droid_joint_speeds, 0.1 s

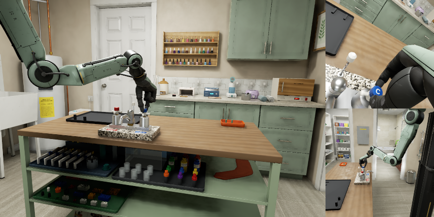R joints 44 14 93 21 -77 -33, 548 -327 965, 0 0 -100, 99 -16 0, 9, tips 19 37 149, 21 76 150, 8 54 76, -13 51 68. Torso joints 796. Base. Camera -403 -769 1143, 93 34 -17, 34 -94 2

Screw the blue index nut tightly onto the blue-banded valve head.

[-0.30, -0.17, 0.24, -0.90, 0.22, 1.49, 1.00, 0.000, 0.000, 0.000, 0.000, 0.000, 0.000, 0.000, 0.000, 0.000, 0.000, 0.000, 0.000, 0.000, 0.000, 0.000, 0.00]
